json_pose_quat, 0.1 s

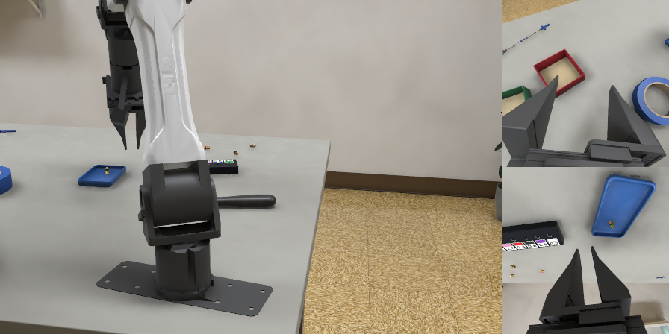R 402 -38 880, 31 19 -93, -53 85 -1, 18. L 291 339 940, 77 -27 -57, -42 -90 -14, 75. Camera -505 -576 1167, 90 31 -30, 33 -94 1
{"right": {"position": [0.402, -0.038, 0.880], "rotation": [0.180, -0.271, 0.945, 0.047], "gripper": 0.018}, "left": {"position": [0.291, 0.339, 0.940], "rotation": [0.037, 0.858, -0.225, 0.460], "gripper": 0.075}}

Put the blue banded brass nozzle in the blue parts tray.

{"right": {"position": [0.425, -0.087, 0.884], "rotation": [0.178, -0.243, 0.953, 0.041]}}
